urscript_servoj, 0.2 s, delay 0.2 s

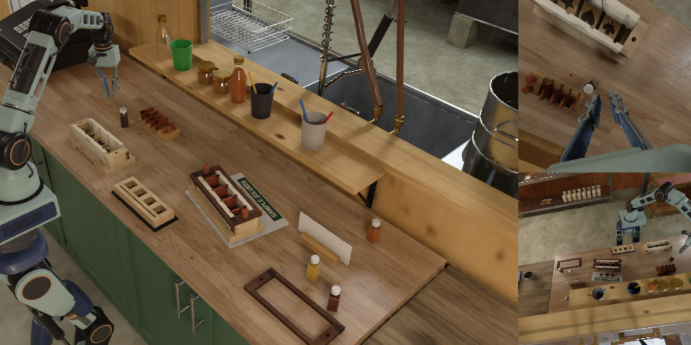R joints -25 44 14 71 -12 66 -3, 544 322 1052, 2 -2 -100, -68 73 -3, 19. Torso joints 432. Base. Camera -349 -1344 2103, 57 55 -61, 72 -69 4
servoj([-0.4302, 0.7684, 0.2438, 1.2412, -0.2165, 1.1498, -0.0586])
rq_move(219)
set_torso([0.432])
set_base([0.000, 0.000, 0.0000])

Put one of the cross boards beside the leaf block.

servoj([-0.3347, 0.8423, 0.1344, 1.0959, -0.1238, 1.2172, 0.1943])
set_base([0.000, 0.000, -0.0001])
